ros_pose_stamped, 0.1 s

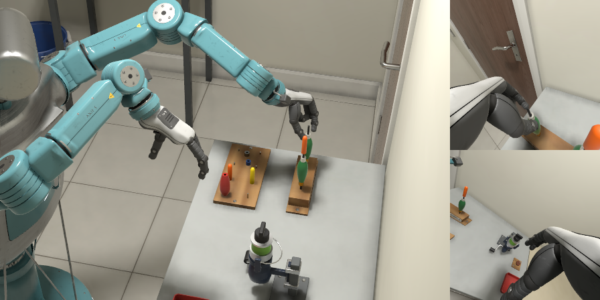R 568 3 325, 0 0 -100, 100 0 0, 96, tips 15 -12 123, 21 106 124, 4 106 125. L 725 415 150, 40 -14 -91, -34 -94 0, 15, tips 15 -25 125, 15 -68 125, 7 -43 70. Camera 1115 -1017 1374, -30 69 -66, 91 40 1
right_pose: {position: {x: 0.5675, y: 0.0028, z: 0.3252}, orientation: {x: -0.707, y: -0.707, z: 0.000, w: 0.000}}
right_gripper: {position: 0.0960}
right_thumb: {thumb_x: 0.0150, thumb_y: -0.0120, thumb_z: 0.1231}
right_index: {index_x: 0.0212, index_y: 0.1056, index_z: 0.1243}
right_middle: {middle_x: 0.0040, middle_y: 0.1063, middle_z: 0.1253}
left_pose: {position: {x: 0.7247, y: 0.4149, z: 0.1503}, orientation: {x: 0.961, y: -0.170, z: 0.214, w: 0.038}}
left_gripper: {position: 0.0155}
left_thumb: {thumb_x: 0.0151, thumb_y: -0.0253, thumb_z: 0.1246}
left_index: {index_x: 0.0151, index_y: -0.0683, index_z: 0.1253}
left_middle: {middle_x: 0.0067, middle_y: -0.0434, middle_z: 0.0696}

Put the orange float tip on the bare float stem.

right_pose: {position: {x: 0.5672, y: 0.0029, z: 0.3254}, orientation: {x: -0.707, y: -0.707, z: 0.000, w: 0.000}}
left_pose: {position: {x: 0.7075, y: 0.4148, z: 0.1532}, orientation: {x: 0.961, y: -0.172, z: 0.212, w: 0.039}}
left_thumb: {thumb_x: 0.0155, thumb_y: -0.0258, thumb_z: 0.1247}
left_index: {index_x: 0.0150, index_y: -0.0685, index_z: 0.1253}
left_middle: {middle_x: 0.0067, middle_y: -0.0432, middle_z: 0.0711}
